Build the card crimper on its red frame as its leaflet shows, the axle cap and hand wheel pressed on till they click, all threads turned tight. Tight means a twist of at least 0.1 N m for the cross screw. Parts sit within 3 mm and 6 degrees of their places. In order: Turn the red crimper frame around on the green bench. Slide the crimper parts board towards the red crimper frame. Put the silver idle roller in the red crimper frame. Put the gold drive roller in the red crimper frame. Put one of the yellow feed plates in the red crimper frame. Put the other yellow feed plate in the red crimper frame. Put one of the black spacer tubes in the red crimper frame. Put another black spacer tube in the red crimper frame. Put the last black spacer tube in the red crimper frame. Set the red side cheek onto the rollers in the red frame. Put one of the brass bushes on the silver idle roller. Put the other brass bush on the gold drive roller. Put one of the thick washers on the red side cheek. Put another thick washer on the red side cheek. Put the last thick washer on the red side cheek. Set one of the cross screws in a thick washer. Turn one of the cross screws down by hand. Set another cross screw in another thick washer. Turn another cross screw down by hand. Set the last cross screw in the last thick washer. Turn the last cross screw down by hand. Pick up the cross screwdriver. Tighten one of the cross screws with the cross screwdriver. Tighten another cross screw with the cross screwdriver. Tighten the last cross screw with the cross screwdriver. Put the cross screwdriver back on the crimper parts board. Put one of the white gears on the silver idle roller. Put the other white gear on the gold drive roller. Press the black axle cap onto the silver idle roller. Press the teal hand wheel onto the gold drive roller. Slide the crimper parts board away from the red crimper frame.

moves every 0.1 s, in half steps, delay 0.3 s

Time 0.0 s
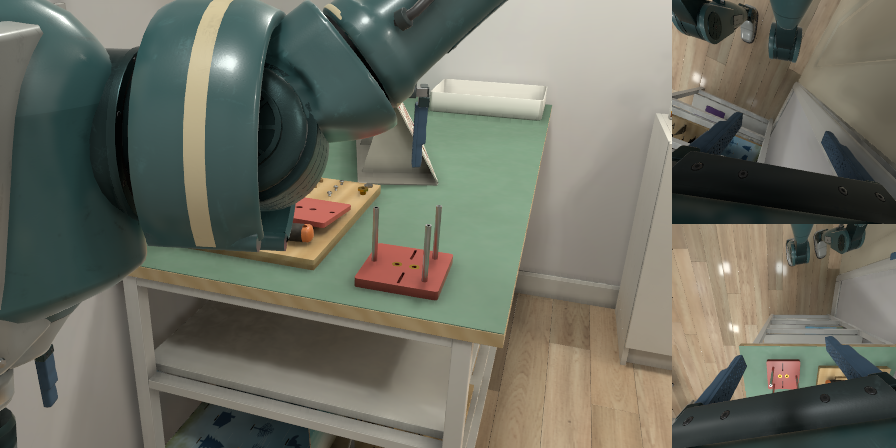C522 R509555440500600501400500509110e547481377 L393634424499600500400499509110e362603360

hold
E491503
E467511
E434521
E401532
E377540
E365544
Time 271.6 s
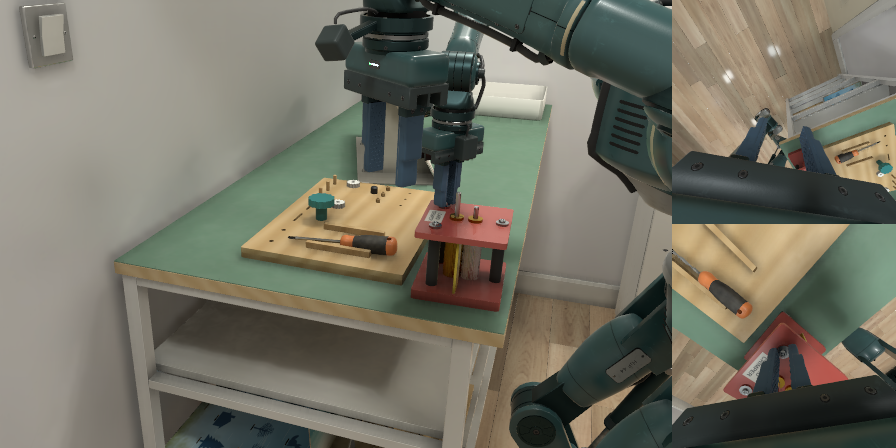C522 R545594507499600499574501567015e571514573 L514551412500600500445500584046e568517364

R500500500500388500500e498512505
R500500500500388500500
R500500500500390500500
R500500500500390500500
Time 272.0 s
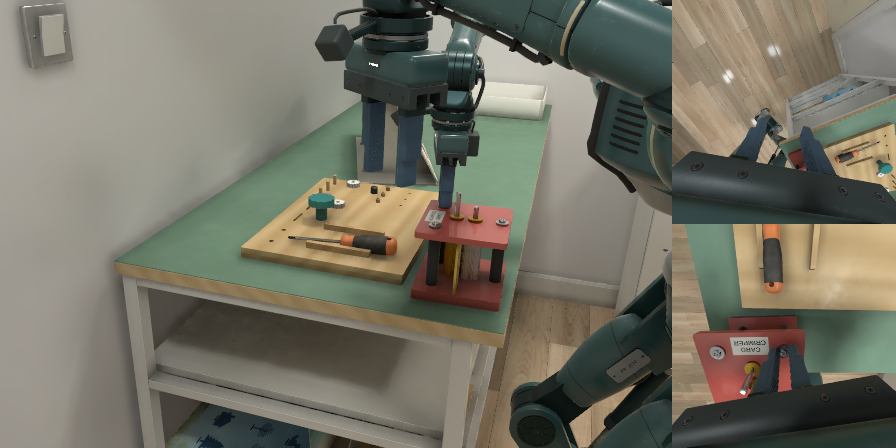C522 R545594507499600499500501600015e570519575 L514551412500600500445500584046e568517364

R500500500501390502500
R500500500501388502500e499510503
R499500498500390500500
R500500500500390500500
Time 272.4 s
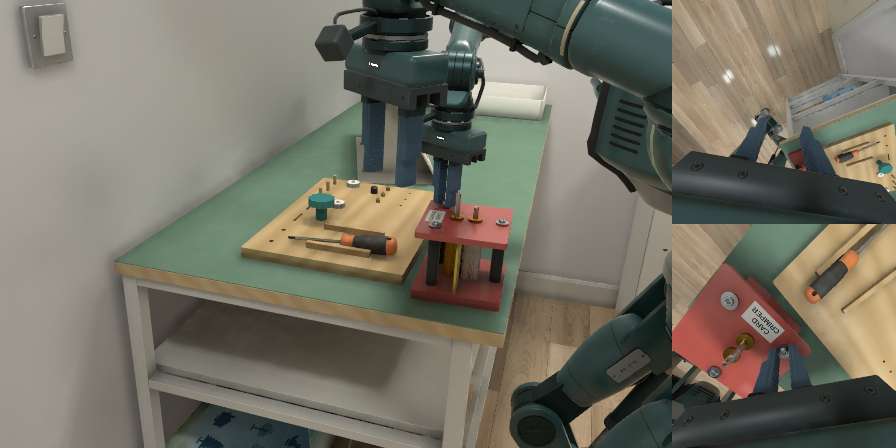C522 R545593507500600500426500567015e569522576 L514551412500600500445500584046e568517364

R500500500500388500500
R500500500500390500500e500510504
R500500500500390500500
R500500500500388500500
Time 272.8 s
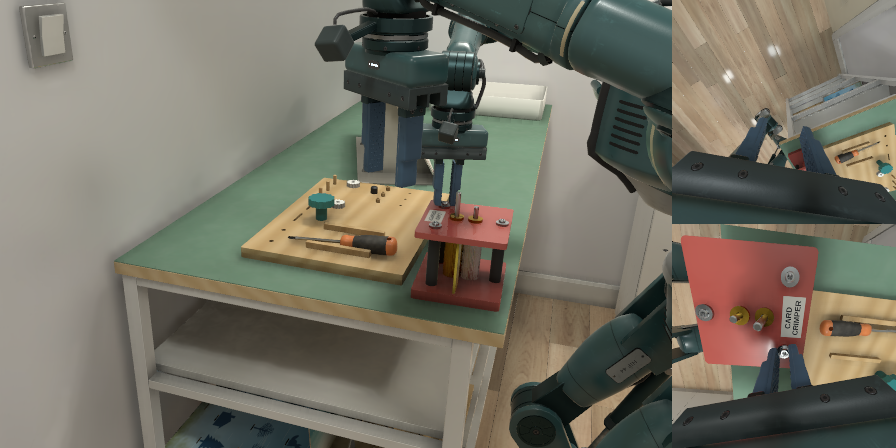C522 R545593507499600499400499490015e569525577 L514551412500600500445500584046e568517364

R500500500500388500500e500504500
R500500500501390502500
R499500498501390502500
R500500500502390499500
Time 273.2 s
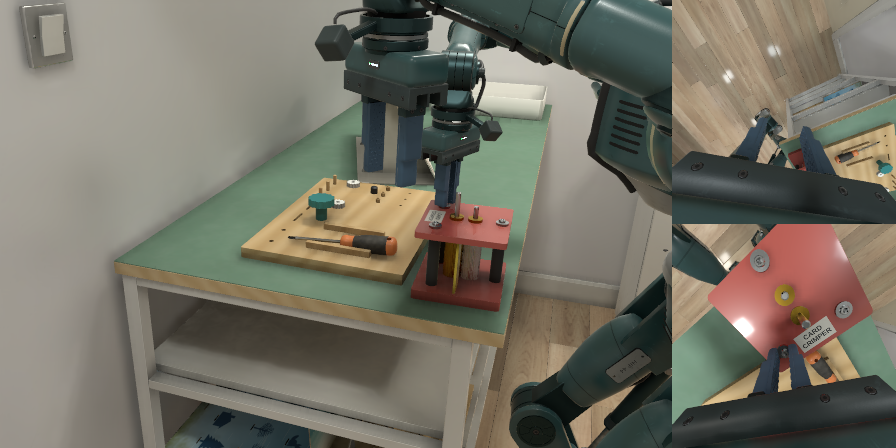C522 R545594507499600499440499420015e569527578 L514551412500600500445500584046e568517364

R500500500502388499500
R500500500500396500500
R500500500500436500500e500498500
R500500500500478500500
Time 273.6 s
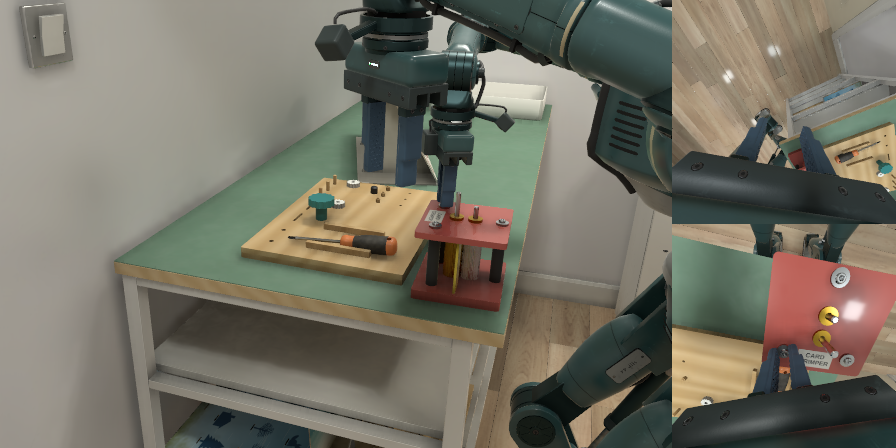C522 R545593507499600499518499402015e569529578 L514551412500600500445500584046e568518364

hold
R500500500500500500500
R500500500500508500485
R500500500500546500500
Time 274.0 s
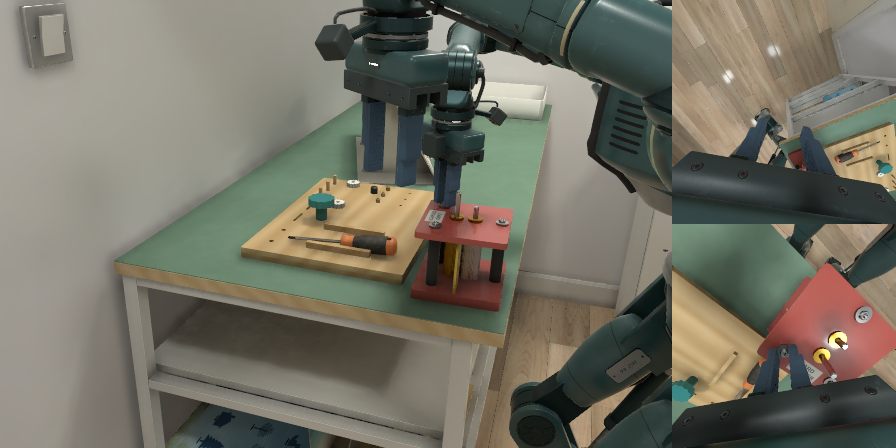C522 R545593507499600499555500416015e568530578 L514551412500600500445500584046e568517364

R500500500500588500500
R500500500500606500500
R500500500500610500500
R500500500500610500500e502486499
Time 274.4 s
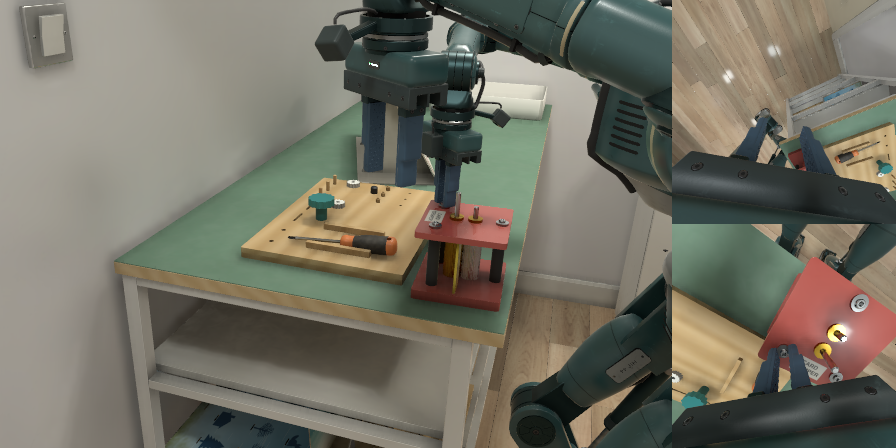C522 R545593507499600499534499406015e569530578 L514551412500600500445500584046e568517364

R501500502500610500500
R501500502500610500500
R501500502500612500500
R501500502500612500500e502486499
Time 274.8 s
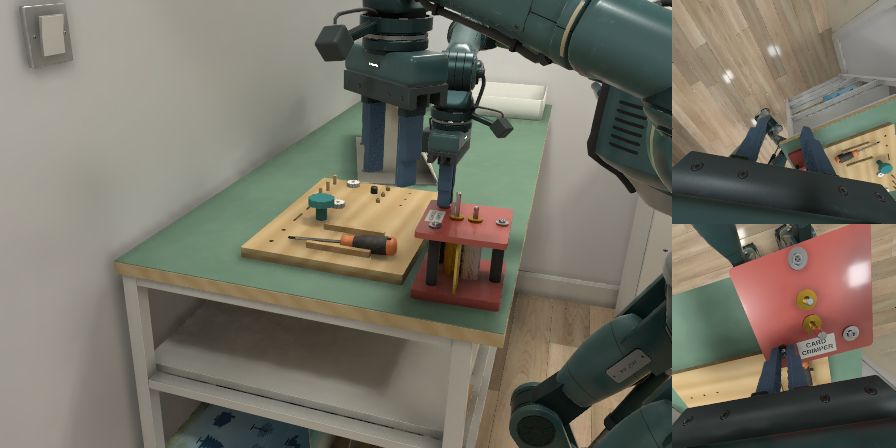C522 R545593507499600499454499411010e569528577 L514551412500600500445500584046e568517364

R501500502500610500500
R501500502500610500500
R501500502500612500500e503484497
R501500502500612500500
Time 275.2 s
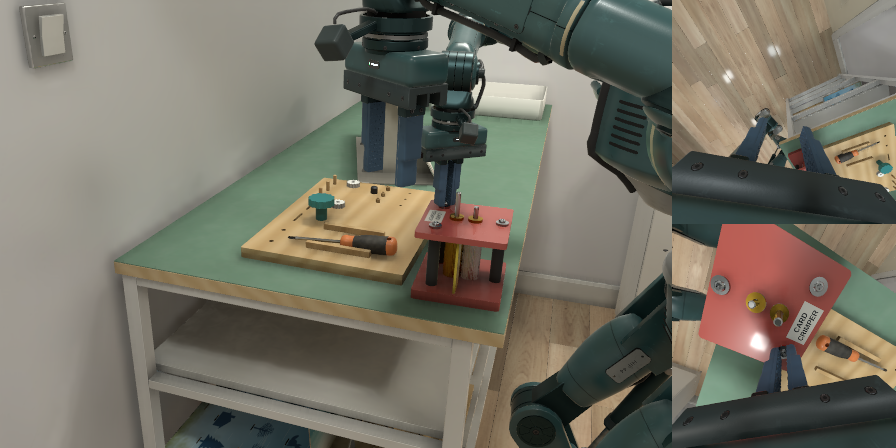C522 R545593507499600499403499474009e569526577 L514551412500600500445500584046e568517364

R501500502500612500500
R501500502500612500500
R501500502499610498500e504482498
R501500502499610498500
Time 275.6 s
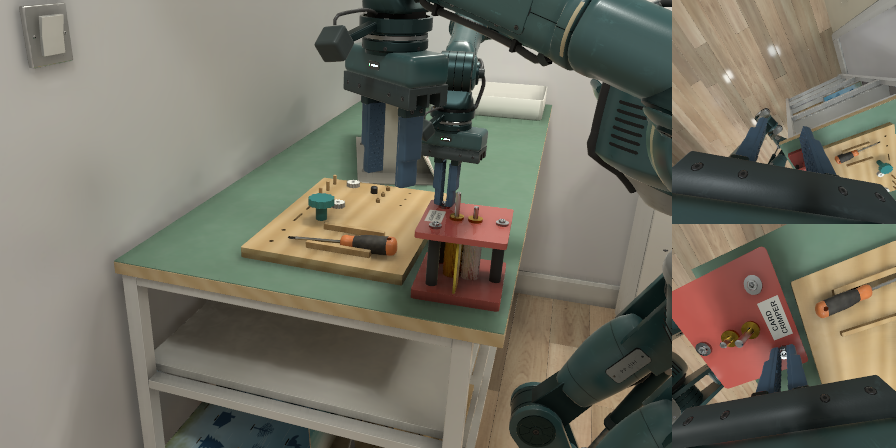C522 R545593507499600500416499554009e569523576 L514551412500600500445500584046e568517364

R503500501500610500500
R503500501500612500500
R503500501500610500500
R503500501499610498500e505478491
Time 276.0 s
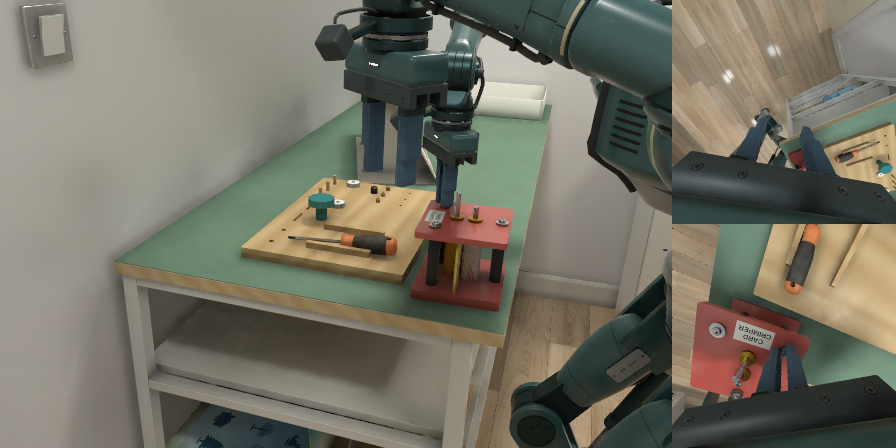C522 R545593507499600499484501599009e570520575 L514551412500600500445500584046e568517364

R503500501499610498500
R503500501499610498500
R503500501500596500510
R503500501502520499506
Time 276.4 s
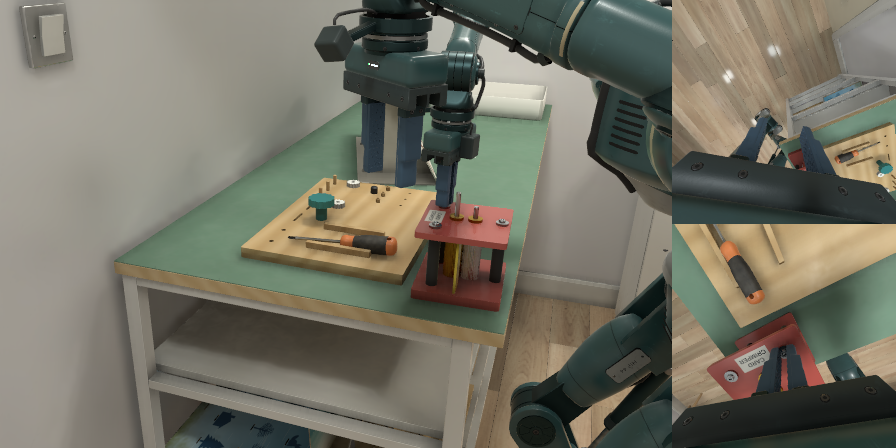C522 R545593507499600499562502578009e570516574 L514551412500600500445500584046e568517364

R501500502502436499500
R498500501500396500500
R500500500500388500500e497516508
R500500500500390500500
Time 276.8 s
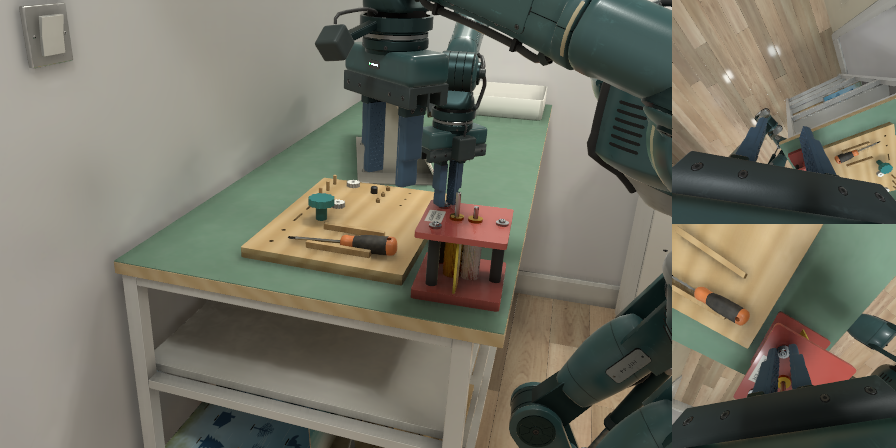C522 R545593507499600500586501551015e571513573 L514551412500600500445500584046e568517364

R499500498500390500500
R500500500500390500500
R500500500500388500500
R500500500501388502500e499510503
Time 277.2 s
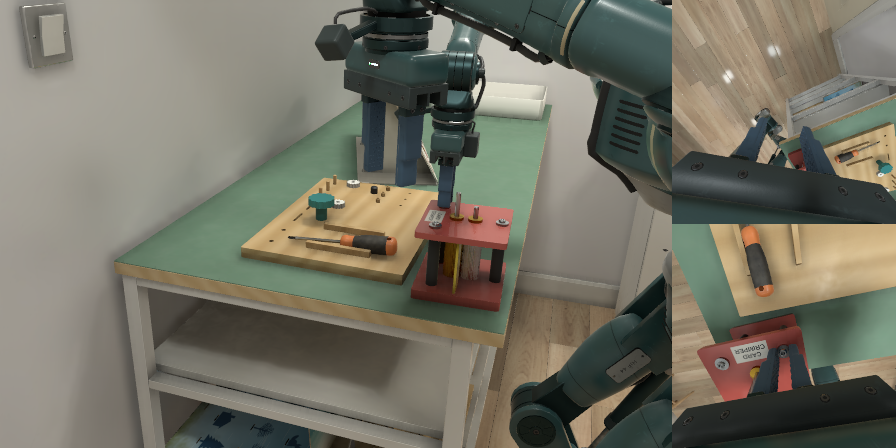C522 R545593507499600499521501598015e570517575 L514551412500600500445500584046e568517364

R500500500501388502500
R500500500500390500500
R500500500500390500500
R500500500500390500500e499510503
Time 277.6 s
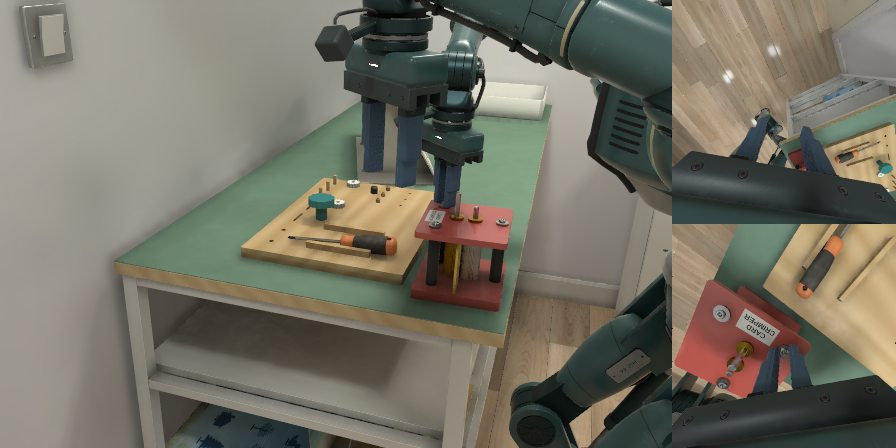C522 R545593507499600499441500581015e570521576 L514551412500600500445500584046e568517364

R500500500502390499500
R500500500500388500500
R499500498500388500500
R500500500501388502500e498508501
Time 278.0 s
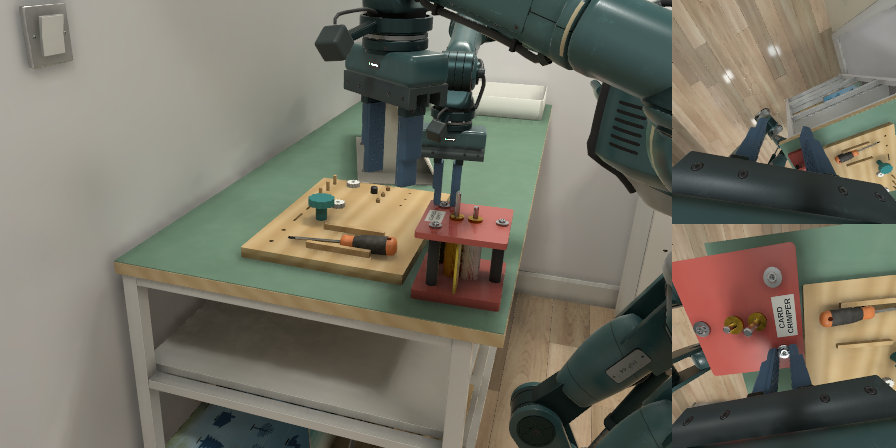C522 R545594507499600499401499512015e569524577 L514551412500600500445500584046e568518364

R500500500501388502500
R500500500500390500500
R500502500500390500500
R500500500500390500500e499504498
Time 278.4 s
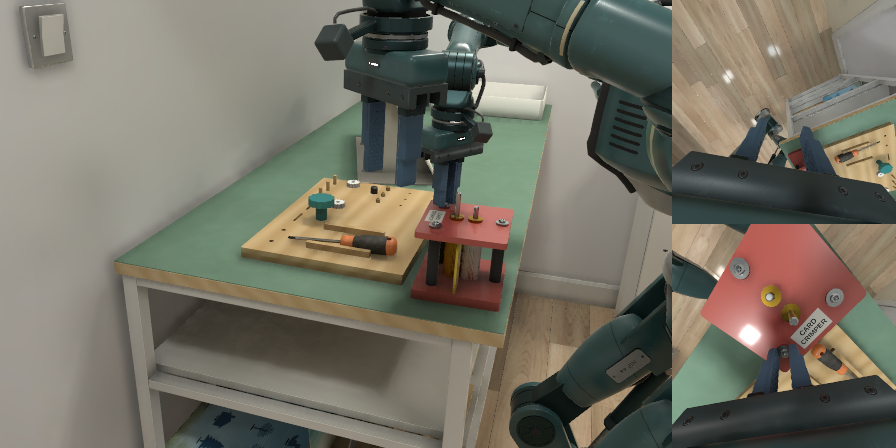C522 R545593507499600499425499434015e569527577 L514551412500600500445500584046e568517364

R500500500502390499500
R500500500502390499500
R500500500500404500485
R500500500500480500500
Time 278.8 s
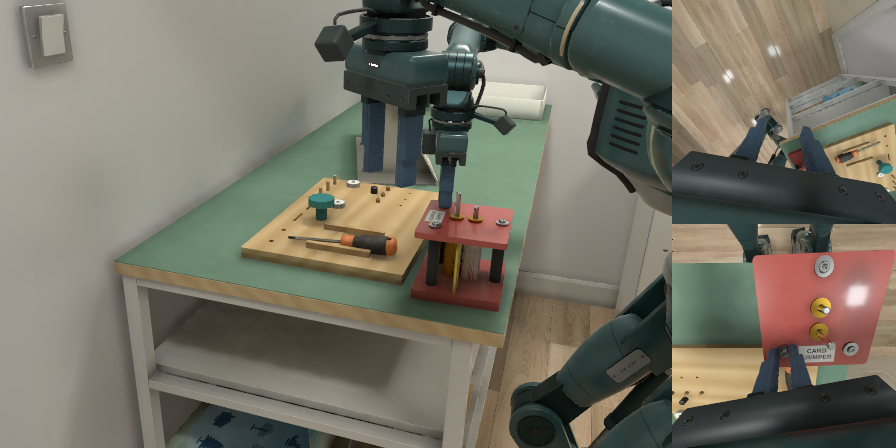C522 R545594507499600499498499400015e569529578 L514551412500600500445500584046e568517364

R500500500500564500500
R500500500500604500500e502486499
R500500500500612500500
R500500500500612500500
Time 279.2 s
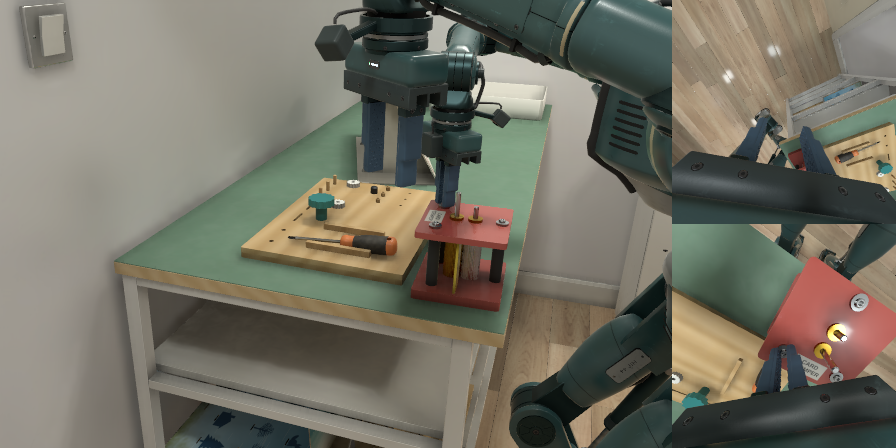C522 R545594507500600499534499406010e568530578 L514551412500600500445500584046e568517364

R501500502500610500500
R501500502500610500500e502488499
R501500502500612500500
R501500502500612500500
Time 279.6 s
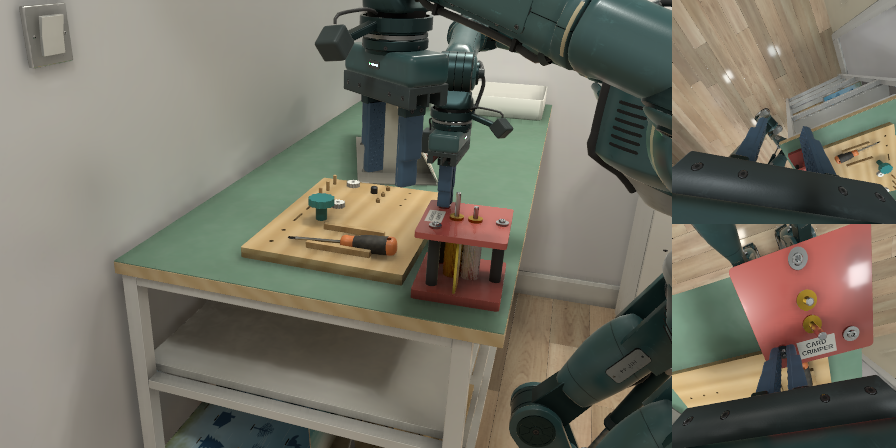C522 R545594507499600499454499411009e569528577 L514551412500600500445500584046e568517364

R501500502500612500500e503482497
R501500502500612500500
R501500502500612500500
R501500502500610500500
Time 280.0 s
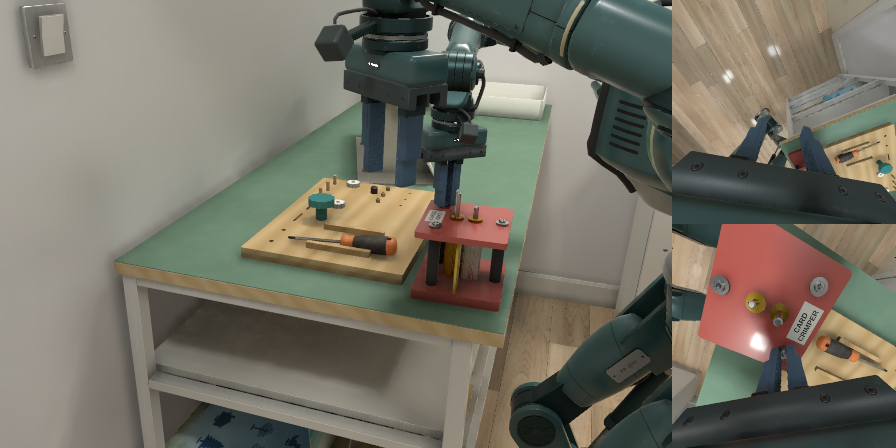C522 R545594507499600499403499474009e569526577 L514551412500600500445500584046e568517364

R501500502500610500500
R501500502499610498500e503482497
R501500502499612498500
R501500502500612500500
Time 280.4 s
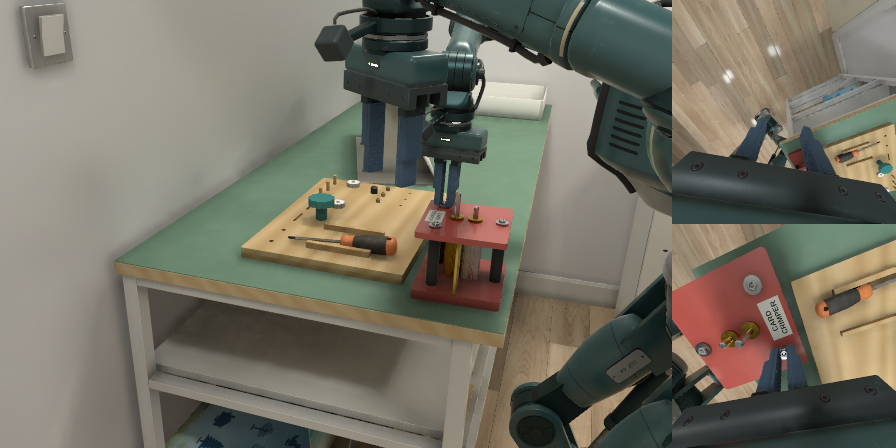C522 R545594507499600499416499554009e569523576 L514551412500600500445500584046e568518364

R501500502500612500500
R503500501500612500500
R503500501500610500500e504478494
R503500501499610498500
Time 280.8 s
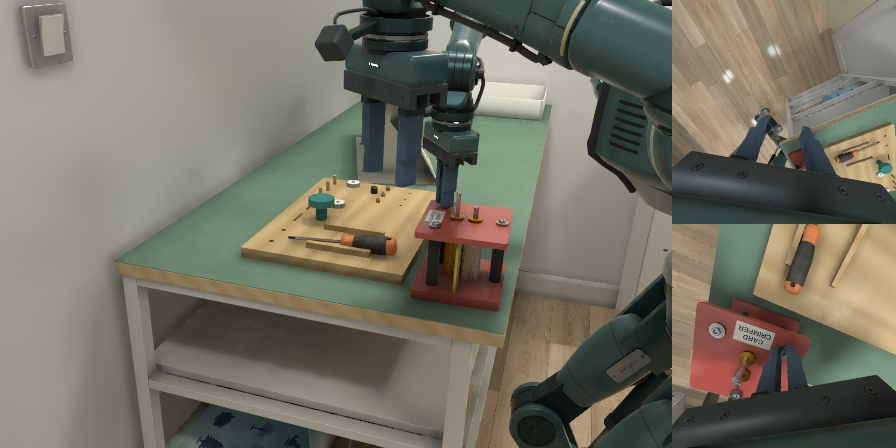C522 R545594507499600499484501599009e570520575 L514551412500600500445500584046e568517364

R503500501499610498500
R503498501499610498500
R503498501499604498500e505478491
R503498501499566498500
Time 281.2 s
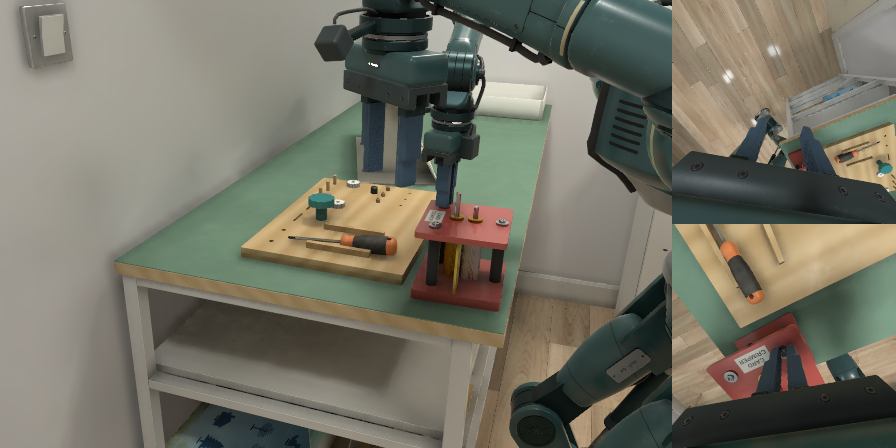C522 R545594507499600499562502578009e570516574 L514551412500600500445500584046e568517364

R501498502502522499500
hold
hold
R501498502500500500510
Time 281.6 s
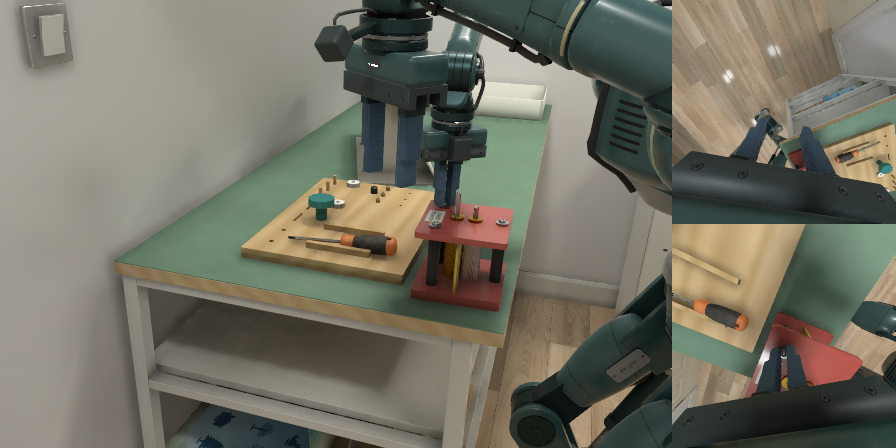C522 R545594507499600499595501530009e571513573 L514551412500600500445500584046e568517364

hold
hold
hold
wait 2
R502500499
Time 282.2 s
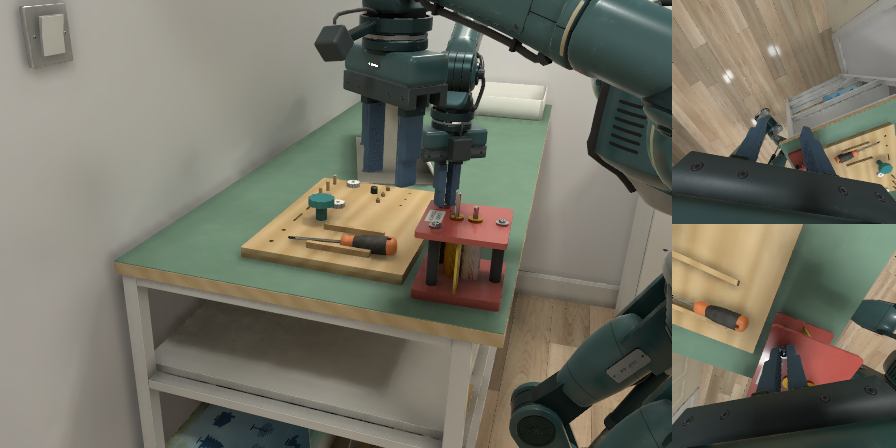C522 R545594507499600499596501529009e571513573 L514551412500600500445500584046e568517364

hold
R500494500
R500484500
R492470502500496500521
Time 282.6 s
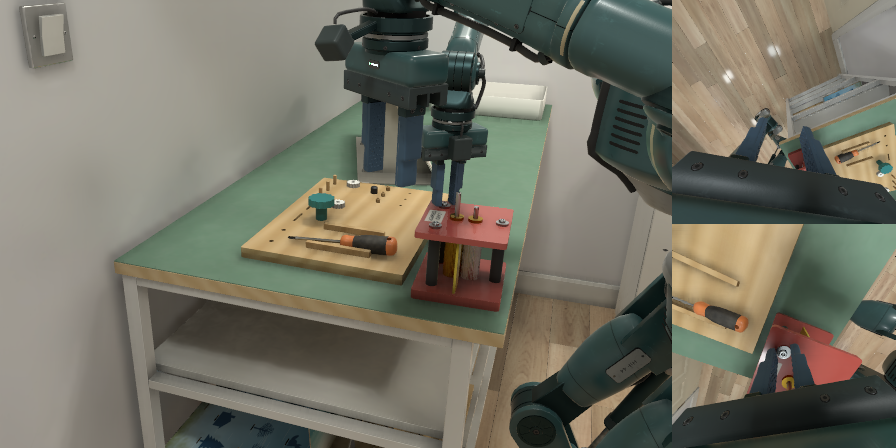C522 R545594507499600499596501529019e571513573 L514551412500600500445500584046e568517364

R479458503501488497500
R460470508501470497500
R437506512500450500500
R421534515500436500500
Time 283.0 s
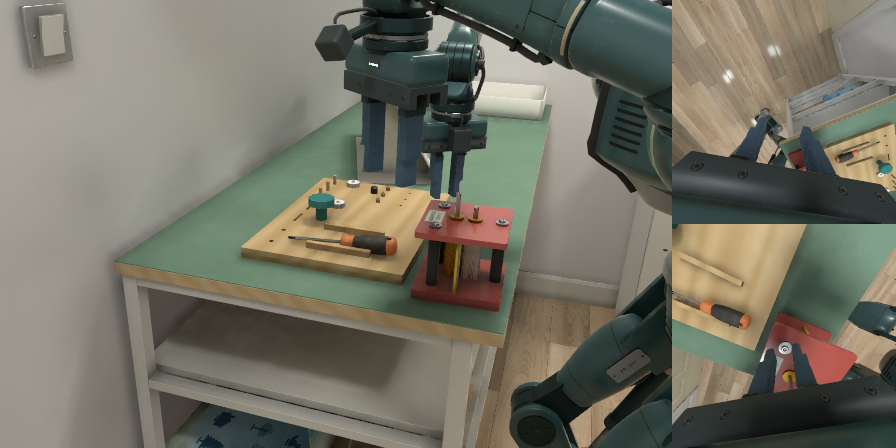C522 R544589507499600499595501532027e572511573 L514551412500600500445500584046e568517364

R415546517500432500500
R414550518498432501500
R415552517498434501500
R425554515501440502500
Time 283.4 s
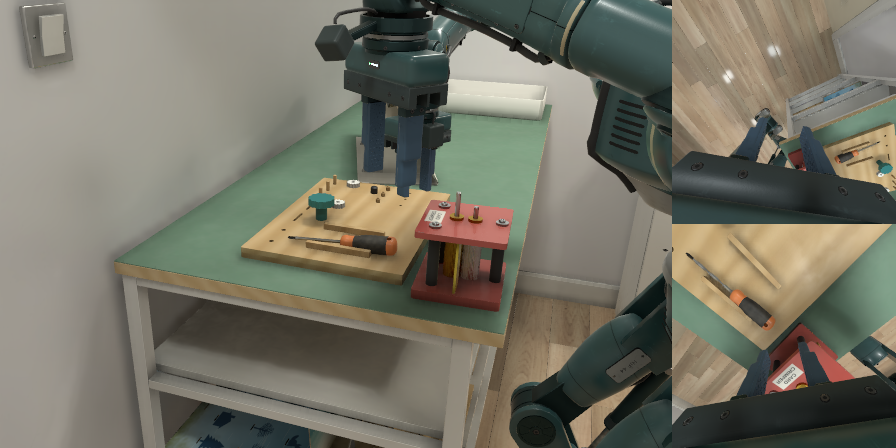C522 R530591510500600500576500565040e569516572 L514551412500600500445500584046e568517364

R441556510501454502500
R463548506499472503500
R484530503499488503500
R496512502501496502500
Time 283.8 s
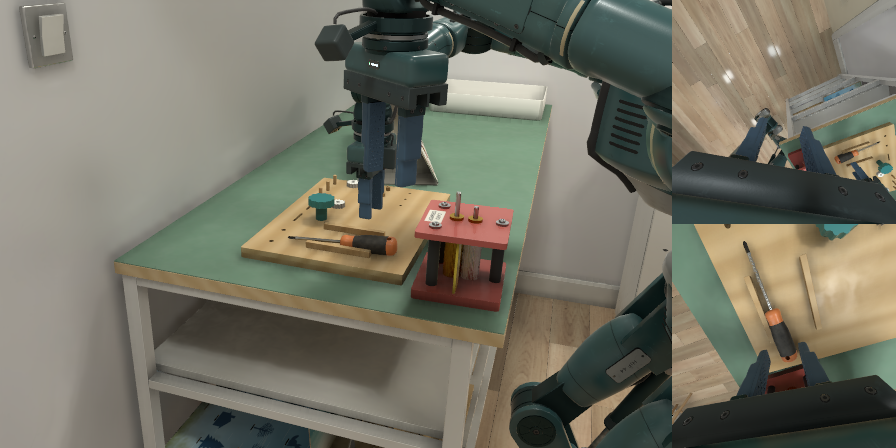C522 R513602514501600500539500592040e563528567 L514551412500600500445500584046e568517364

hold
hold
R497516495500502500500
R497532488500504500500
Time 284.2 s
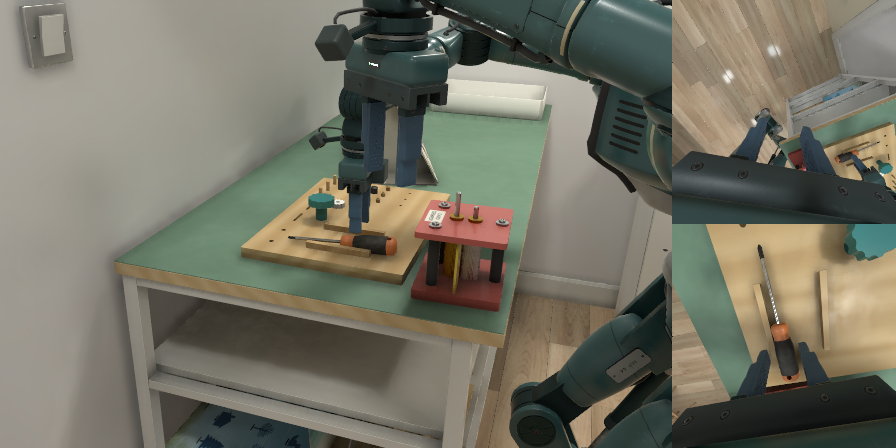C522 R510608514500600500530500595040e561533565 L514551412500600500445500584046e568517364

R498538490
R498532496500504500500
R499520494500512500500
R496510486498520501500
